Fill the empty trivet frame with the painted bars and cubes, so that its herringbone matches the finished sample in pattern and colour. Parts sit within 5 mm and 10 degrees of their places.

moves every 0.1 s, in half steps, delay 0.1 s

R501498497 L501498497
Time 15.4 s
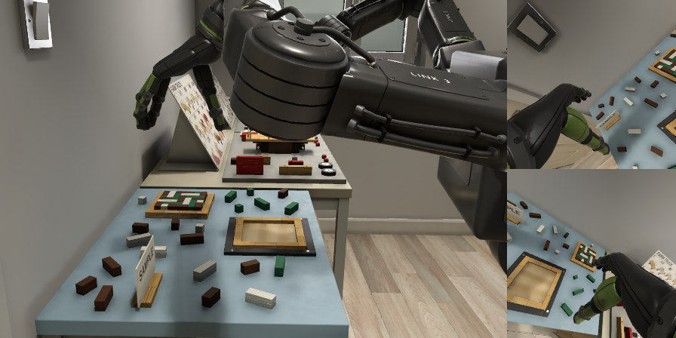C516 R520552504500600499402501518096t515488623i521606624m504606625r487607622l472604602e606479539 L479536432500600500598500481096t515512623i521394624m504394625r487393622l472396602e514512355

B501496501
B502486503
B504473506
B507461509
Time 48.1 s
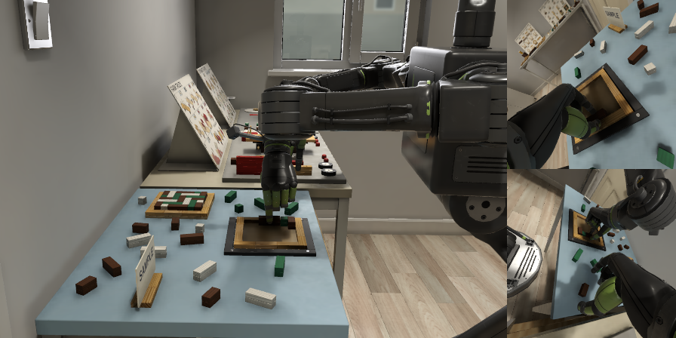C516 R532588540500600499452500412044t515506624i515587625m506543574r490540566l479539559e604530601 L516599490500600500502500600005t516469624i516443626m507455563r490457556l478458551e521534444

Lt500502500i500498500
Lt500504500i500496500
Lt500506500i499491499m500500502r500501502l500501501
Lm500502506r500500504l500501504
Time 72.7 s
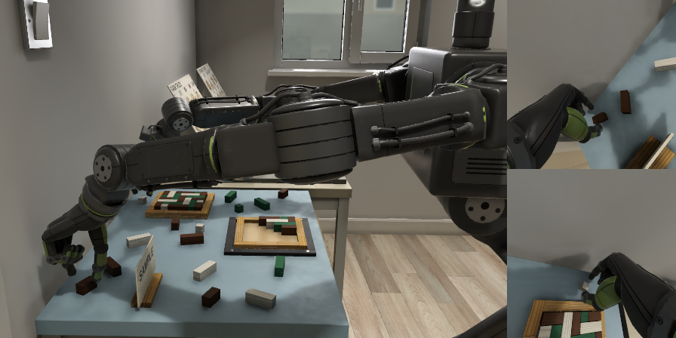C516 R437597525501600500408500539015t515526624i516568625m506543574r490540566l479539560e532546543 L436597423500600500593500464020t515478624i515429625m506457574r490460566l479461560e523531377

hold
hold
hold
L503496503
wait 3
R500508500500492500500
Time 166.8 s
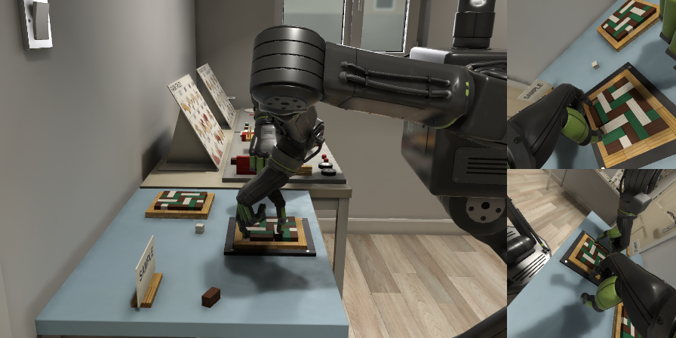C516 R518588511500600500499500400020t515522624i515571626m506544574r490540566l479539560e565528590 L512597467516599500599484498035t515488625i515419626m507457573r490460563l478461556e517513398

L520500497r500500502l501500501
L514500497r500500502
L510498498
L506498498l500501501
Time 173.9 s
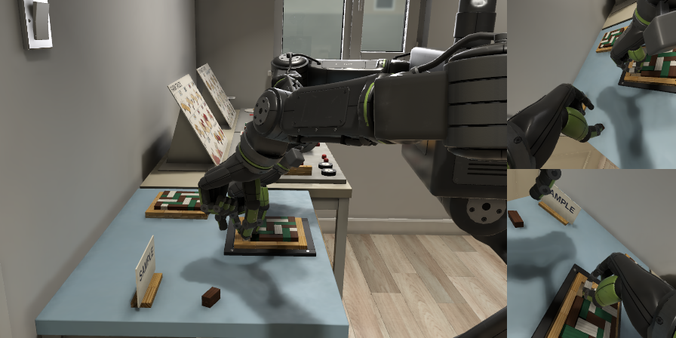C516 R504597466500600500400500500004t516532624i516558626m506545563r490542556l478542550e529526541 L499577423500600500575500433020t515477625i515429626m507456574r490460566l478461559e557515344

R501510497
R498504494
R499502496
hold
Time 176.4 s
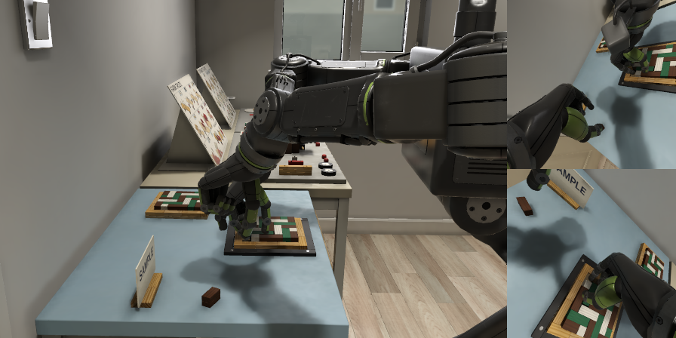C516 R508598466531595501405531500012t515528624i515566626m506544574r490541566l479540559e528527541 L499577423500600500575500433020t515477625i515429626m507456574r490460566l478461559e557514344

R501498502
hold
R501494502 L501500502
R500478504 L494510496
R492458512501504502500 L487524488500498500500
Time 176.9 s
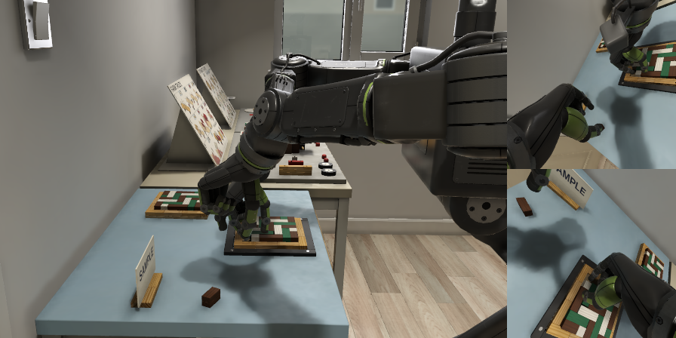C516 R508597466531595501405531500012t515528624i515565626m507544574r490541566l479540559e528527541 L498577423500600500575500433020t515477625i515429626m507456574r490460566l478461559e557515344

R470446534501518508500 L480540480499488498500
R450442555501534515500 L476552475500476500500
R441440565502544518500 L476554477500472500500
R441440566504550522500e510458516 L480548482498472501500
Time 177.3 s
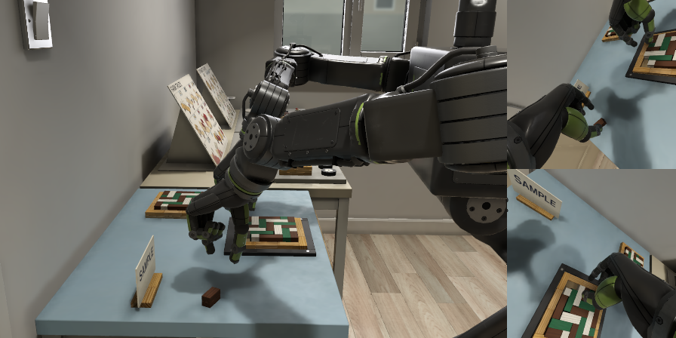C516 R499586474524597497404524517012t515528624i515565626m507544574r490541566l479540559e530521545 L493587418500600500582500443020t515477625i515429626m507456574r490460566l478461559e555517344

R443440564508552523500 L484538485498478501500e489524504
R446442561509550520500 L490530489500486500500
R451448552508542516500 L495522491
R457454546509534512500 L497514497
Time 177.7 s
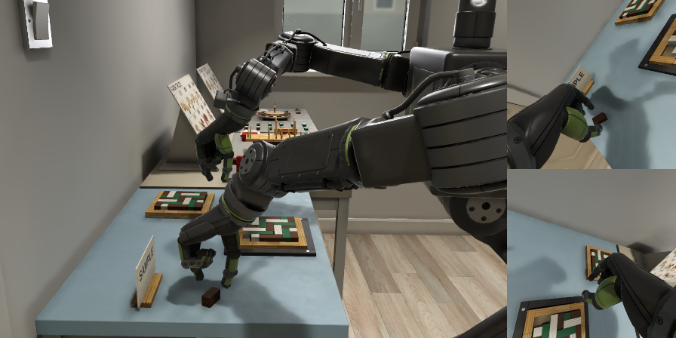C516 R486574487507600496415508552012t515528624i515565626m507544574r490541566l479540559e532513548 L490595415501600500589499455020t515477625i515429626m507456574r490460566l478461559e553522345

R465462538507524508500
R473470531505516507500
R480478522504510505500
R488486515
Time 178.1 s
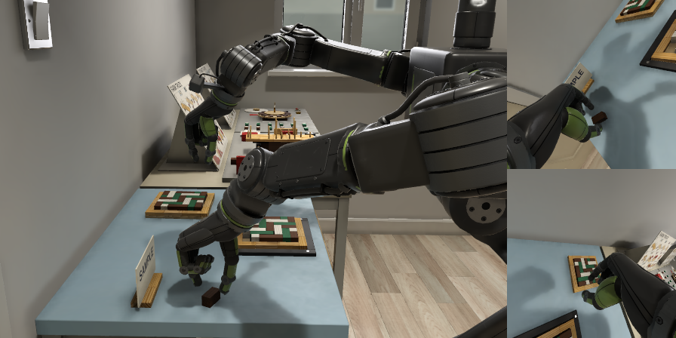C516 R478567494500600500425500566012t515528624i515565626m507544574r490541566l479540559e532510547 L490597415501600500589499455020t515477625i515429626m507456574r490460566l478461559e553522345

R496492508500500500500
hold
R503498501
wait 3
L503510501t500495500i500507500
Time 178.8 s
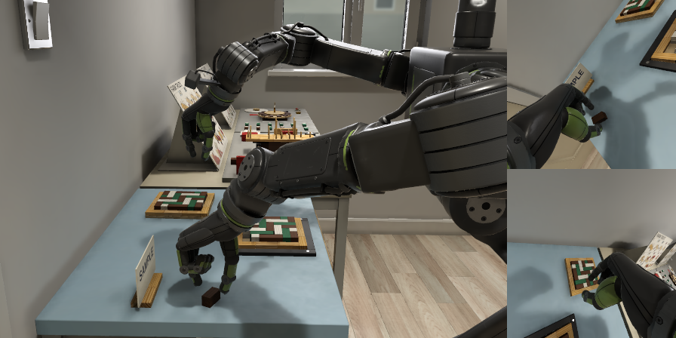C516 R476566496500600500425500566012t515528624i515565626m507544574r490541566l479540559e532509547 L490597415501600500589499455020t515477625i515429626m507456574r490460566l478461559e553522345

L503520501
L501520502t500494500i500507500
L501512502t500495500i501507500
Lt500495500i501507500
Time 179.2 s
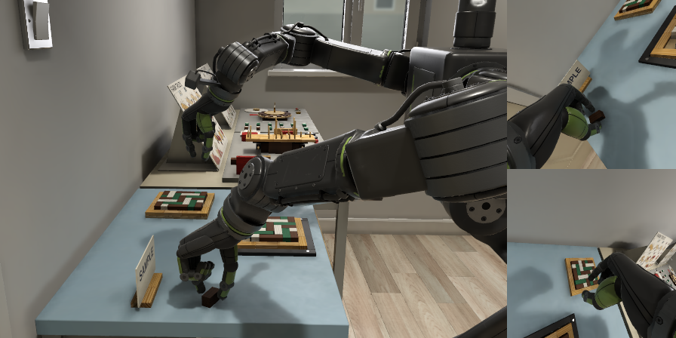C516 R476566496500600500425500566012t515528624i515565626m507544574r490541566l479540559e532509547 L490600415501600500589499454012t515473625i515435626m507456574r490460566l478461559e552524345

Lt500495500i501507500
Lt499495500i500507500
Lt500497499i501505499
Lt500492497i501509496m500500498r500500498l501500499
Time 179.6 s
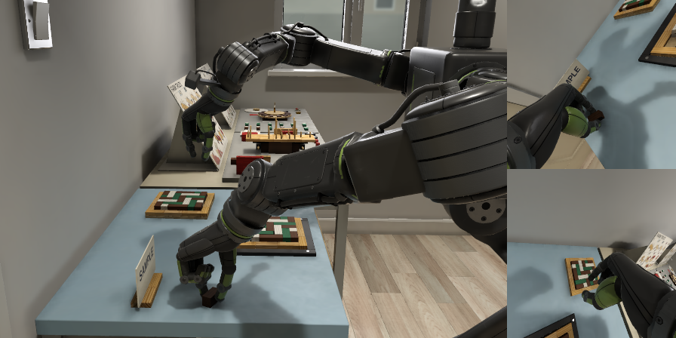C516 R476566496500600500425500566012t515528624i515565626m507544574r490541566l479540559e532509547 L490601415501600500589500455005t515469625i516441627m507456574r490460566l478461559e552524345

Lt501488496i502512495m500500497r500500497l501500497
Lt502487496m500500497
Lt502487496i502512496m500500497r500500497
L503494501m500500497r500500497l501499497
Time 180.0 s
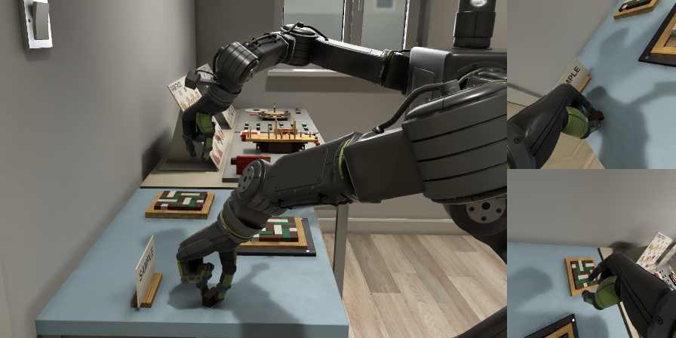C516 R476566496500600500425500566012t515528624i515565626m507544574r490541566l479540559e532509547 L490601415501600500589499455004t515468624i516442626m507456571r490460563l479461557e552524345

L504480505m500500497
L505462513499498503500t501488497m500500497r500500497
L511454541498490501500m500500497r500499497l500500498
L519456574500482500500
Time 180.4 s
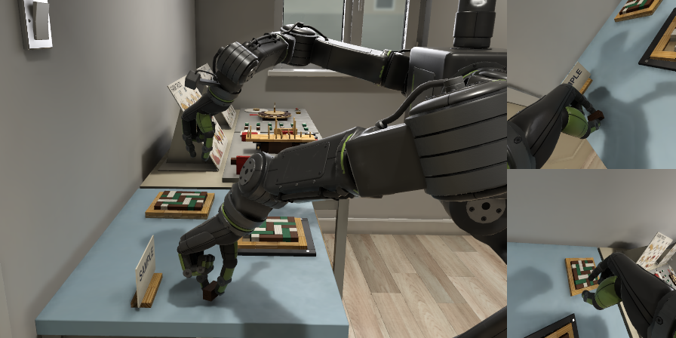C516 R476566496500600500425500566012t515528624i515565626m507544574r490541566l479540559e532509547 L490599416500600500589500455004t515468624i516442626m507456568r490460561l479460555e552523345

L522468594500476500500m500500497r500499497l500500498
L524482600500472500500e419488568
L526492599500470500500e414490585
L526496599500470500500m500499498r500499499l500499499e415496604
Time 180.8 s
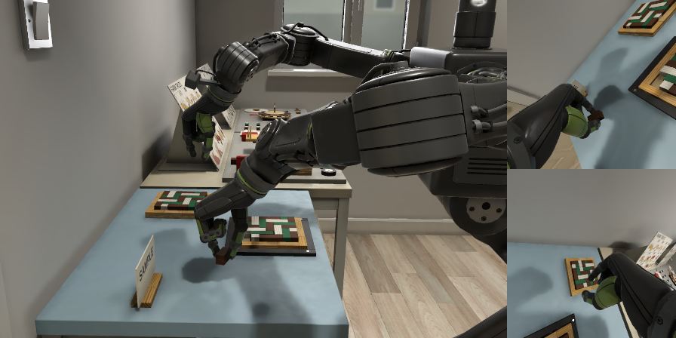C516 R476566496500600500425500566012t515528624i515565626m507544574r490541566l479540559e532509547 L494591434500600500596500471004t515468624i516442626m507456565r490459557l479460552e539520356

L525498597500472500500
L523498592500474500500
L522498582500478500500r499498499l500499500
L519500570500482500500
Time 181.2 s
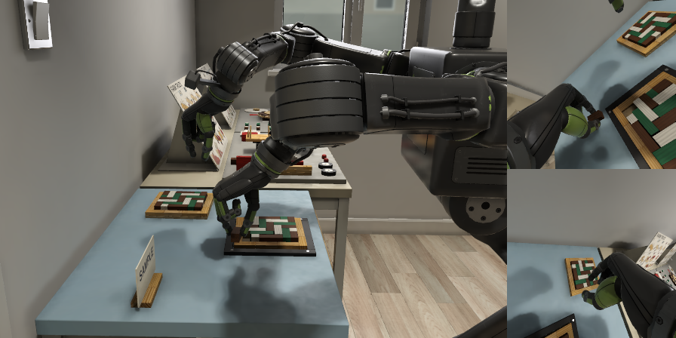C516 R476566496500600500425500566012t515528624i515565626m507544574r490541566l479540559e532509547 L499591454500600500600500491004t515468624i516442626m507455563r490458556l478459551e522520378

L516502554500486500500
L513506540500492500500
L506510523501496502500
L503512508
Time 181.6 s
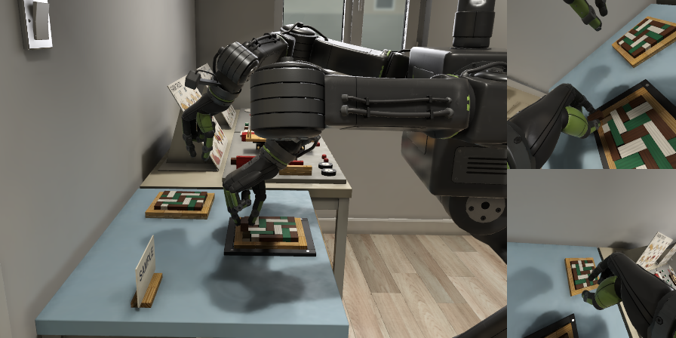C516 R476566496500600500425500566012t515528624i515565626m507544574r490541566l479540559e532509547 L502591466500600500600500501004t515468624i516442626m507455563r490457556l478458551e517522394

L502508499500500500500
hold
L502500499
hold
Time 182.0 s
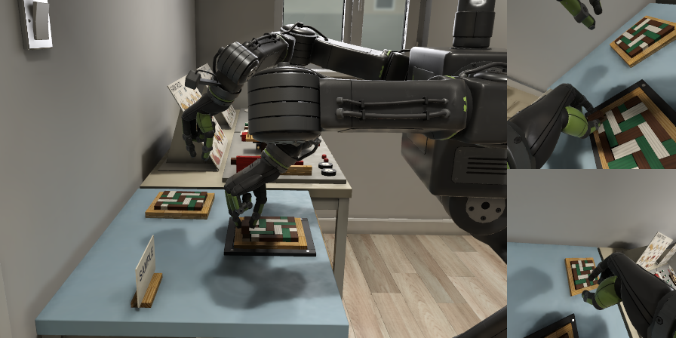C516 R476566496500600500425500566012t515528624i515565626m507544574r490541566l479540559e532509547 L502593468500600500600500502004t515468624i516442626m507455563r490457556l478458551e516524395

hold
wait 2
L501496497
hold
hold
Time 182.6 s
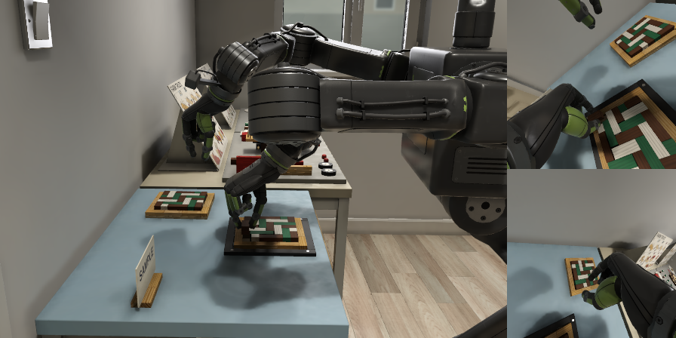C516 R476566496500600500425500566012t515528624i515565626m507544574r490541566l479540559e532509547 L502594468500600500600500502004t515468624i516442626m507455563r490457556l478458551e516524395

hold
L502506499500502500500
L502512499500506500500
L501512497
L502506499
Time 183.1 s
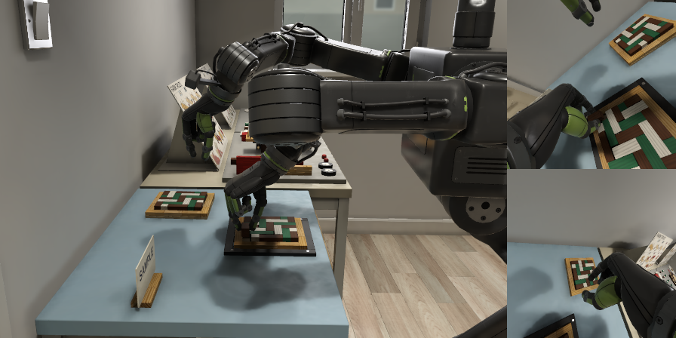C516 R476566496500600500425500566012t515528624i515565626m507544574r490541566l479540559e532509547 L502595467500600500600500500004t515468624i516442626m507455563r490457556l478458551e516525395

L507502506
L510500511499500498500
L505502507500500489500
L496504501501500480500
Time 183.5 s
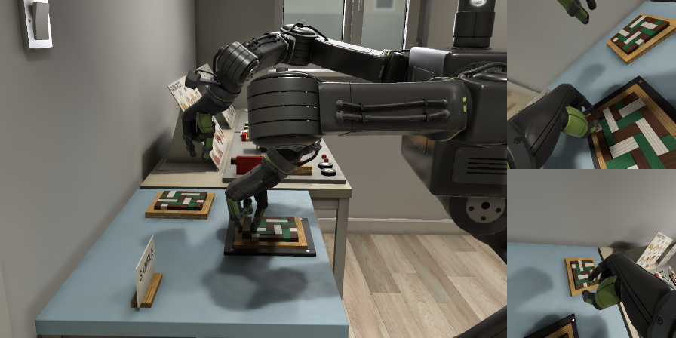C516 R476566496500600500425500566012t515528624i515565626m507544574r490541566l479540559e532509547 L503596468500600500600500500004t515468624i516442626m507455563r490457556l478458551e516525396

L493504498500500477500
L493502498500500477500
L496500500501500485500
L500498500
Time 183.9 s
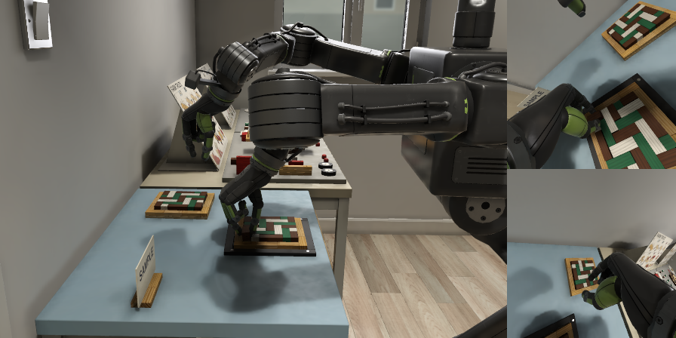C516 R476566496500600500425500566012t515528624i515565626m507544574r490541566l479540559e532509547 L502597468516599500599484500004t515468624i516442626m507455563r490457556l478458551e516526394

hold
hold
Lt501491498i501510497
Lt500497499i500503499
L500498500t500501500i500499500
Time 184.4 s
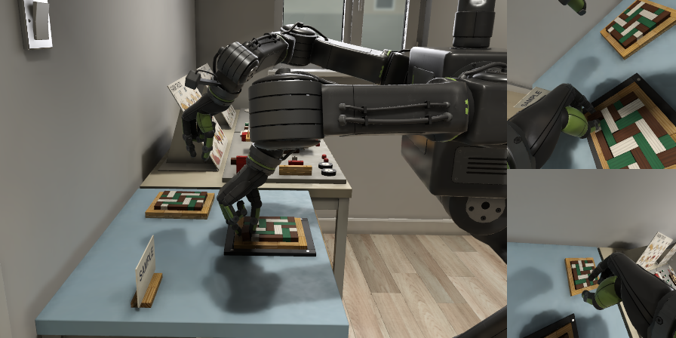C516 R476566496500600500425500566012t515528624i515565626m507544574r490541566l479540559e532509547 L502597468519598500598481500005t515468625i516442626m507455563r490457556l478458551e517526393

Lt500503500i500497500
Lt500505500i499495500
Lt500507499i499491499m500502503r500502504l501502502
Lt500503500i499494500m500501503r500501503l501503503
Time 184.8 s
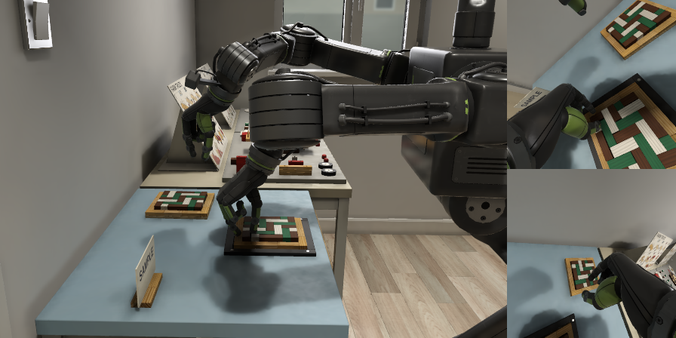C516 R476566496500600500425500566012t515528624i515565626m507544574r490541566l479540559e532509547 L502597468519598500598481500011t515472625i515438626m507455563r490457556l478458551e517526393

Lt500499500i500497500m500501507r500502507l500502505
Lt500498500m500500504r500500504l500501504
Lr500500503
Lm499501504r500500502l501500502
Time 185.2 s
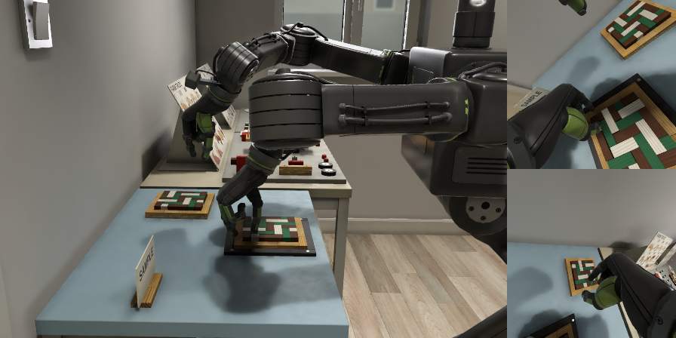C516 R476566496500600500425500566012t515528624i515565626m507544574r490541566l479540559e532509547 L502597468519598500598481500013t515473624i515433626m507456569r490459562l478461556e517526393

Lr500500502l501500502
Lr500500502
Rt500495500i500506500 L502494499t500506500i500495499m500500502r500500502l500500502
Rt500483500i500518500 L502480499t500518500i500483499m500499502
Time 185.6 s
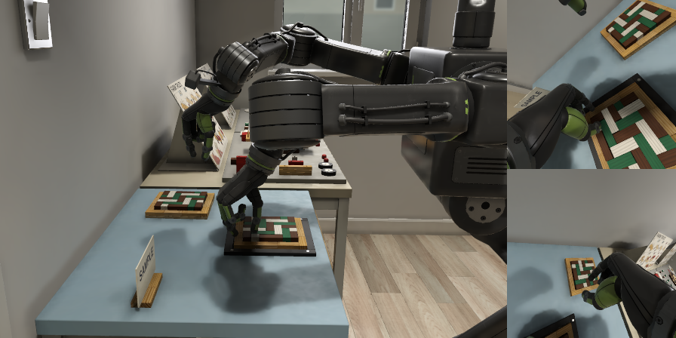C516 R476566496500600500425500566012t515528624i515565626m507544574r490541566l479540559e532509547 L502597468519598500598481500013t515473624i515433626m506458572r490459564l479461559e517526393

Rt500482500i500518500 L497464497500504500500r500501501
L480450486500524506500i500488500
L463444475500546513500
L456450467504560516500
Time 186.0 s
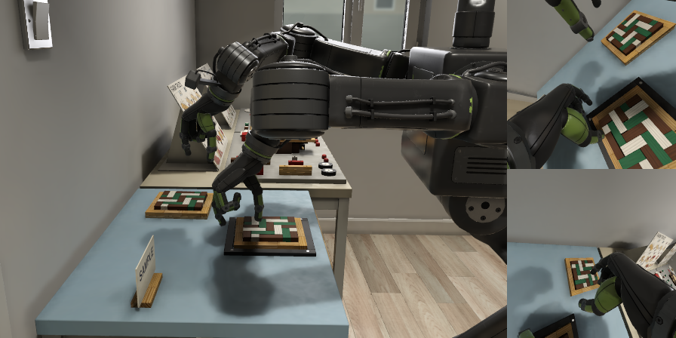C516 R476566496500600500425500566037t515511624i515583626m507544574r490541566l479540559e532509547 L500591467517599499598483492038t515489624i515417625m506457574r490459566l478461560e518522390

L453460466506562515500
L456466467507558514500
L459468470507550512500
L463472475506538511500
